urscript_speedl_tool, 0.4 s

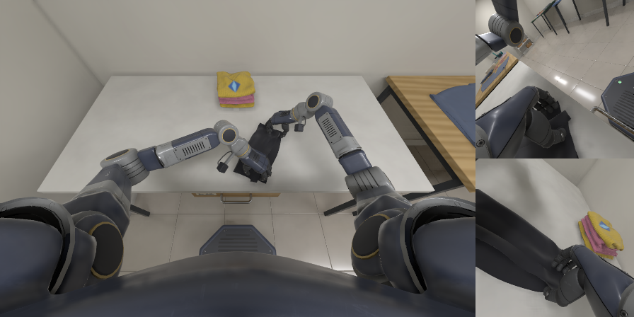R 180 592 475, 3 100 -1, -88 3 47, 42, tips 15 18 124, 21 75 125, 4 75 125, -12 77 122, -27 78 109. L 70 591 260, 4 100 -1, -93 4 36, 42, tips 15 -18 125, 21 -75 125, 4 -75 125, -13 -76 122, -27 -78 109. Base. Head 0 60. Camera 1415, 0 87 50, 100 0 0

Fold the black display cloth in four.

speedl(in_tool([0.000, -0.001, 0.005, 0.01, 0.00, -0.01]), a=5) # right
rq_move(143) # right
set_thumb([0.000, 0.000, 0.000]) # right
set_index([0.000, 0.000, 0.000]) # right
set_middle([0.000, 0.000, 0.000]) # right
set_ring([0.000, 0.000, 0.000]) # right
set_little([0.000, 0.000, 0.000]) # right
speedl(in_tool([0.001, 0.000, 0.007, 0.05, 0.00, 0.00]), a=5) # left
rq_move(142) # left
set_thumb([0.000, 0.000, 0.000]) # left
set_index([0.000, 0.000, 0.000]) # left
set_middle([0.000, 0.000, 0.000]) # left
set_ring([0.000, 0.000, 0.000]) # left
set_little([0.000, 0.000, 0.000]) # left
set_base([0.000, 0.000, 0.000])
set_head([0.00, 0.00])
